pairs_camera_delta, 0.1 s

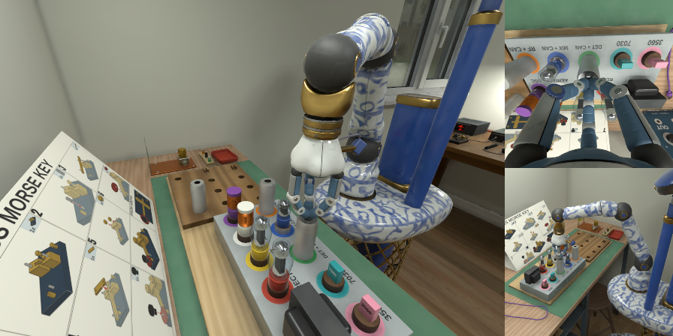R 107 79 430, -1 89 45, -12 45 -89, 0, tips 0 -8 147, 6 3 148, -7 3 147. Base. Camera 434, 1 -90 -44

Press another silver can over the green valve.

position x=+1 y=+3 z=+4 thumb thumb_x=+0 thumb_y=+5 thumb_z=-2 index index_x=-6 index_y=-3 index_z=-3 middle middle_x=+6 middle_y=-3 middle_z=-3 | base forward=+0 left=+0 turn_left=+0.0
